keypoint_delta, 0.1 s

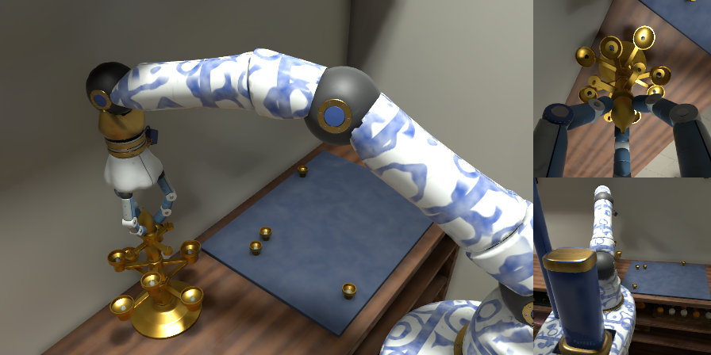R -226 559 634, 0 100 1, 78 1 -63, 25, tips 0 -20 146, 19 11 146, -17 10 147. Base. Camera 802, -2 60 80, 100 3 0

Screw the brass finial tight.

R500500500514500489486500512t500510496i488493495m514493494 B500500500
